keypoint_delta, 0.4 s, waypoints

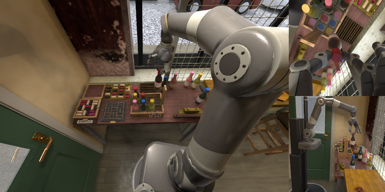R 103 458 559, -5 99 10, -48 -11 87, 20, tips 0 -23 175, 30 95 177, 0 20 177, -30 95 176. Base. Camera 1664, 0 80 60, 100 0 0

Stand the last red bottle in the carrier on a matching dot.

R451509431492499512502503483t500535482i500500499m500450469r500500500 B500500501
